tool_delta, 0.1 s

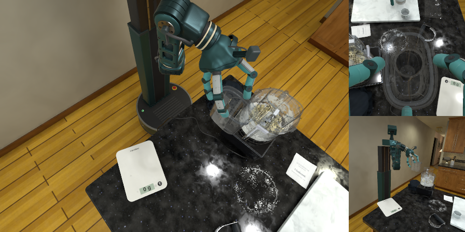R 160 400 238, 37 75 -55, -93 29 -23, 95, tips 0 -44 152, 44 26 154, -63 36 152. Camera 824, 4 90 43, 100 -5 0

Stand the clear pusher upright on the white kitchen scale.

R498554506493503508485t500517496i479488496m500500500
